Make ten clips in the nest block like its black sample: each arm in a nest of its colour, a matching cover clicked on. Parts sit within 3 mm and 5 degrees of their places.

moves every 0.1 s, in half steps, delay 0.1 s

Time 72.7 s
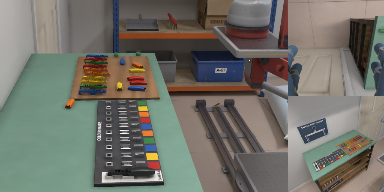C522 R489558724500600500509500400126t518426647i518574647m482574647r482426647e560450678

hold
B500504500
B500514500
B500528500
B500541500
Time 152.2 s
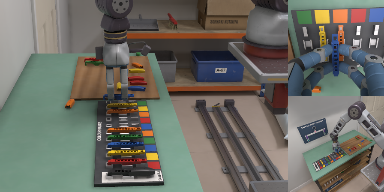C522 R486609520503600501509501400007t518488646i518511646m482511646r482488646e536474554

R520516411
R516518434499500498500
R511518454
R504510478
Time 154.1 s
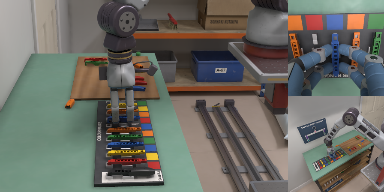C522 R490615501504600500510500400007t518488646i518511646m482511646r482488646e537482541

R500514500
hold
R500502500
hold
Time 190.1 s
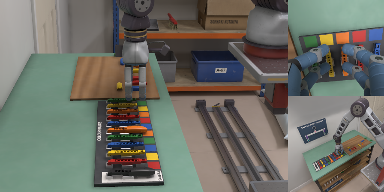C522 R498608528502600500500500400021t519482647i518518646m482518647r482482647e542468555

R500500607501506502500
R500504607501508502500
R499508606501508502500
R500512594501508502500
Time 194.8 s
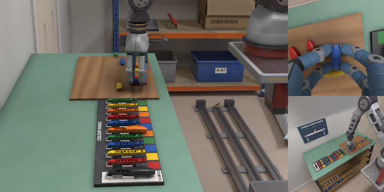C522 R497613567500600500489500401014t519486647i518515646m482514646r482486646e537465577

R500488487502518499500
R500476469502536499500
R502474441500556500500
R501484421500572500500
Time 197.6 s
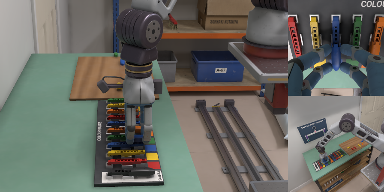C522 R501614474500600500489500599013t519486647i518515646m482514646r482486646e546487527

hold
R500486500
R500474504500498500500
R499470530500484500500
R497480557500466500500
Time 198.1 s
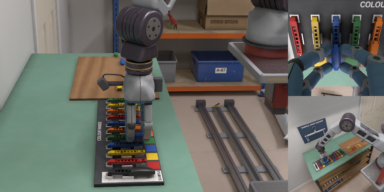C522 R501611474500600500488500599013t519486647i518515646m482514646r482486646e547485528

R497486578500444500500
R498494586502428499500
R498498590502420499500
R497500591500418500500i500496499
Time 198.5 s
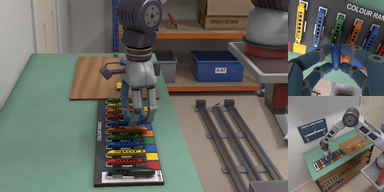C522 R500608488500600500455500589013t519486647i518515646m482514646r482486646e546478535

R497500593500416500500
R497500593500416500500
R498500590502416499500
R498500590502416499500
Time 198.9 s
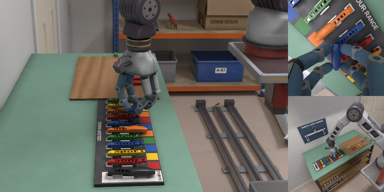C522 R500608507500600500413500550014t519486647i518515646m482514646r482486646e545472545

R497500591500416500500
R497500593500418500500
R497500591500418500500
R498500590502416499500
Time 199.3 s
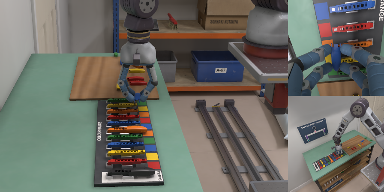C522 R499608525500600499400500494014t519486647i518515646m482514646r482486646e544467555

R497500591502416499500
R498500590503416501500
R498502590500416500500
R497504589500416500500
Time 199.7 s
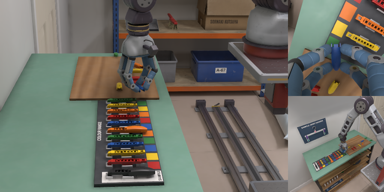C522 R498608544500600500420500440014t519486647i518515646m482514646r482486646e542464565

R497510587500416500500
R499516579503420501500
R499518561502434499500
R498520541502450499500
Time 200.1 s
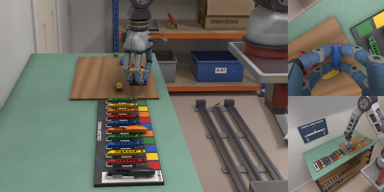C522 R498610561500600500466500406014t519486647i518515646m482514646r482486646e540463574

R498524523500472500500
R500528509
R500526500
R499522498
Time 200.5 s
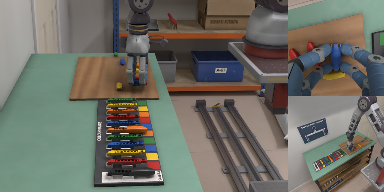C522 R498615567500600500489500401014t519486647i518515646m482514646r482486646e536466577

R500514500
R500510500
hold
hold
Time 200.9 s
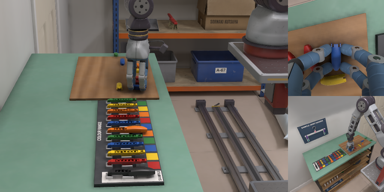C522 R498618567500600500489500401014t519486647i518515646m482514646r482486646e533468576

hold
Ri500497499m500497499r500503499
R500498500t500501500i500499500m500499500r500501500
Rt500499500i500501500m500501500r500499500
hold
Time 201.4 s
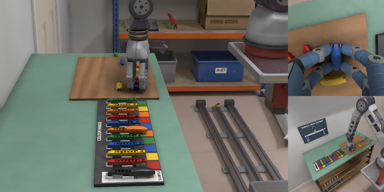C522 R498618567500600500489500401014t519485647i518516647m482515647r482485647e533468576

Rt500499500i500501500m500501500r500499500
Rt500499500i500501500m500501500r500499500
Rt500497500i500503500m500503500r500497500
Rt500493500i500507500m500506500r500493500
Rt500493500i500507500m500507500r500493500
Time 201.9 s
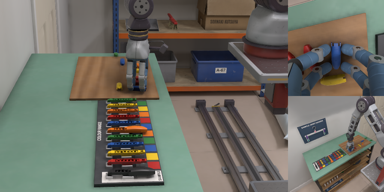C522 R498618567500600500489500401018t519483647i518518647m482517647r482484647e533468576

R500498500i500504500
R500494500m500503500r500497500
R500486500
R500474500
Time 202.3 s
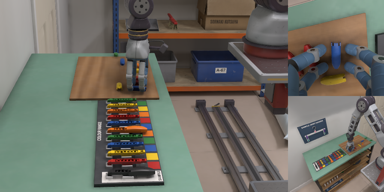C522 R498618567500600500489500401031t519476647i518523647m482523647r482477647e534468576

R502468499
R502476499
hold
hold
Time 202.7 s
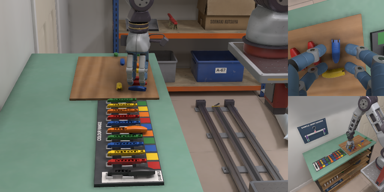C522 R498613567500600500489500401031t519476647i518523647m482524647r482476647e538464577

hold
R498504501500502500500t500504500i500497500m500496500r500504500
R498506501t500506500i500495500m500495500r500505500
R500504500500502500500i500495500m500495500r500505500
Rt500504499i500495499m500495499r500505499
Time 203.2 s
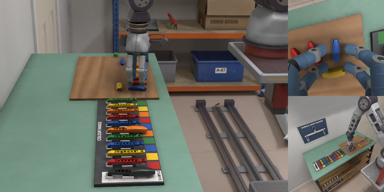C522 R498613567500600500488500401025t519480647i518521647m482521647r482479647e537465577

Rt500501500i500499500m500499500r500502500
hold
R500502500t500499500
R500512500
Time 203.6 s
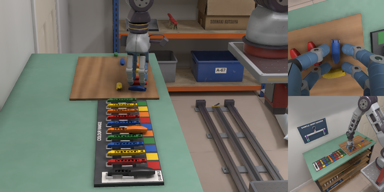C522 R498613567500600500487500401020t519483647i518518646m482518647r482482647e537465577

R500520500
R500522500
R500518500
R500516500
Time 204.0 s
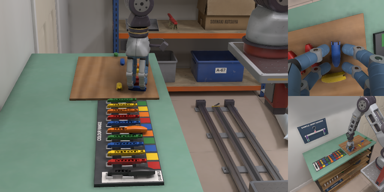C522 R498617567500600500487500401020t519482646i518518646m482518647r482482647e535467576

R500514500
R500510500
hold
hold
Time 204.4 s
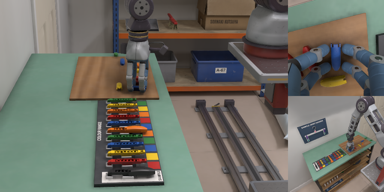C522 R498619567500600500487500401020t519482646i518518646m482518647r482482647e533469576

hold
hold
hold
Rr500499500
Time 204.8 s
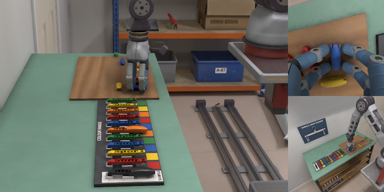C522 R498619567500600500487500401020t519482646i518518646m482518647r482482647e533469576

hold
hold
hold
hold
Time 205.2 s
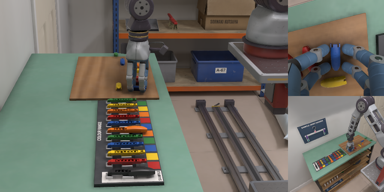C522 R498619567500600500487500401020t519482646i518518646m482518647r482482646e533469576

hold
hold
hold
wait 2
Rt500501500i500499500m500499500r500501500
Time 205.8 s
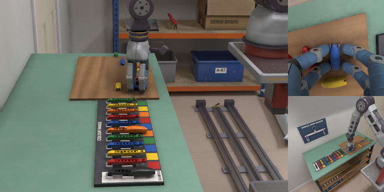C522 R498619567500600500487500401020t519482646i518518646m482518647r482482646e533469576

R499504498t500504500i500495500m500495500r500505500
Rt500505500
Rt500505500i500495500m500495500r500505500
Rt500501500i500499500m500499500r500501500
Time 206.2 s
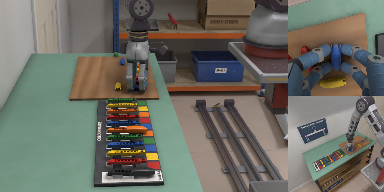C522 R498619567500600500487500401014t519485647i518516647m482515647r482485647e533469576

R501502502t500503498i500494498m500495498r500505498
R501494502t500504498m500494497r500506497
R500484500r500505498
R500470500t500503499i500495498m500496499r500504499
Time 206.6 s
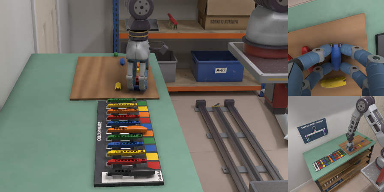C522 R498618567500600500487500401013t519486646i518515647m482514646r482486646e533468576

R500466500
R500476500
hold
R500500500
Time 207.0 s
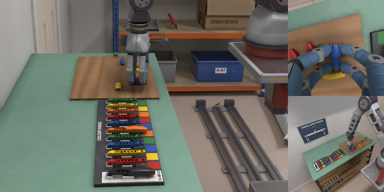C522 R498613567500600500487500401013t519486646i518515646m482514646r482486646e537465577

hold
R501498497500504500500
R500488487500516500500
R500478469500534500500
R501476444500556500500
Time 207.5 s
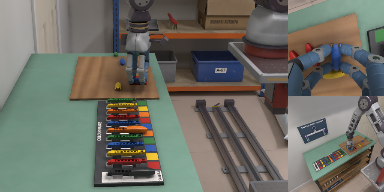C522 R498612565500600500480500402013t519486646i518515646m482514647r482486646e538464577

R501484421500572500500
R503492409500580500500
R503496407500582500500
R503498407500582500500m500495498r500505498
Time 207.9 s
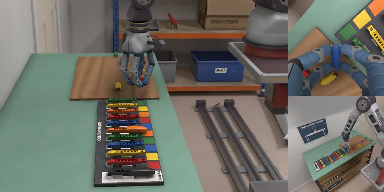C522 R498608549500600500435500424013t519486646i518515646m482514647r482486646e542463569

R502500405500584500500
R503500404498584501500
R502502405498584501500
R503500407498582501500
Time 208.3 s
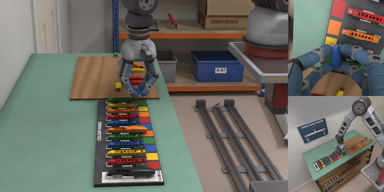C522 R499608530500600501404500472013t519486646i518515646m482514646r482486646e543466558

R503500407500582500500
R503500407500584500500
R502500405498584501500
R502500405498582501500
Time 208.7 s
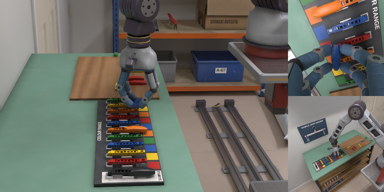C522 R500609511500600501404500529013t519486646i518515646m482514646r482486646e545470548

R504500406498582501500
R503502407500584500500
R503502407500584500500
R502508410498582501500
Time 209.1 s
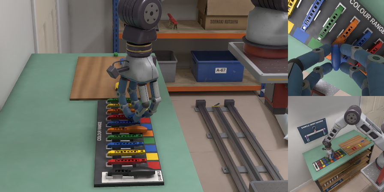C522 R500609492500600501436500577013t519486646i518515646m482514646r482486646e546476538

R504512415498580501500
R502514432498568501500
R500516451500550500500
R501514475500526500500
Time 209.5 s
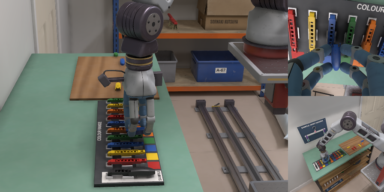C522 R501611476500600500482500598013t519486646i518515646m482514646r482486646e547483529

R501514488
R500512500498502501500
R498510501
hold
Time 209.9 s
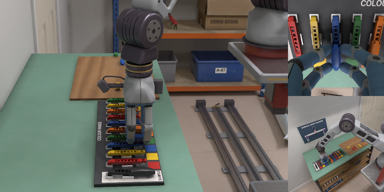C522 R501614474500600500489500599013t519486646i518515646m482514646r482486646e546486527

hold
hold
R500502500
R500506500
R500510500
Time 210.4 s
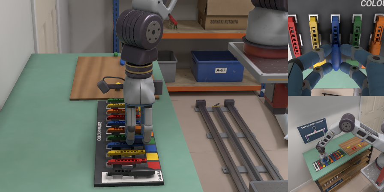C522 R501614474500600500489500599013t519486646i518515646m482514646r482486646e546487527

R500512500
R500514500
R500514500
R500510500
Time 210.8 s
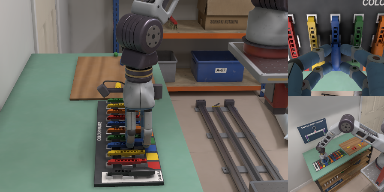C522 R501617474500600500489500599013t519486646i518515646m482514646r482486646e545488526

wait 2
Rt500501499i500498499m500498499r500502499
Rt500500501i500500501m500500501r500500501
Rt500499500i500501500m500501500r500499500
hold
Rt500499499i500501499m500501499r500499499
Rt500498500i500501500m500501500r500499500
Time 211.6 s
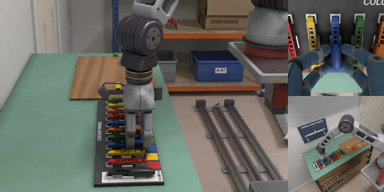C522 R501618474500600500489500599016t519484646i518516646m482515646r482484646e545489526

Ri500502500m500502500r500498500
Ri500501500
Rt500499500i500501500m500502500
Rr500499500
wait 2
R500498500
R500492500
R498480501500500496500
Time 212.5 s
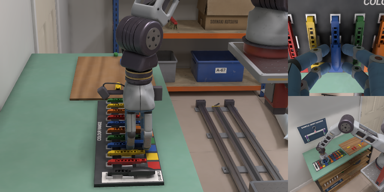C522 R501618474500600500489500599020t519482646i518518646m482518646r482482646e545489526

R498470501500500491500
R498478501501500493500
hold
R500500500
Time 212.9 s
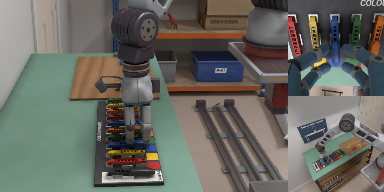C522 R501613474504600500489501599020t519482646i518518646m482518646r482482646e545487527

hold
Rt500501500i500499500m500499500r500501500
Rt500505500i500496500m500496500r500504500
hold
Rt500505500i500496500m500496500r500504500
Rt500504500i500496500m500496500r500504500
